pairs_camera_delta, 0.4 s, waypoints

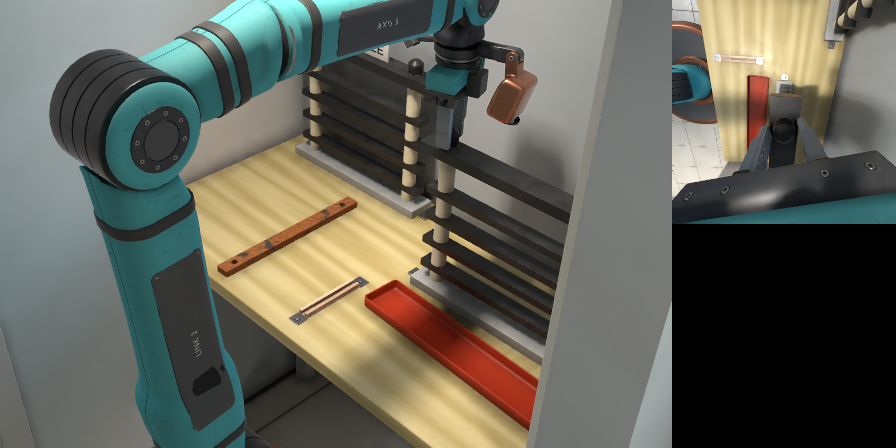R 174 -137 1327, -1 82 58, 51 -49 71, 37. Camera 945, 0 -82 -57

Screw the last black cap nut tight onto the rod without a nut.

position x=+1 y=+0 z=+0 rotation rx=+0.0 ry=-36.1 rz=-25.4 grip=-10
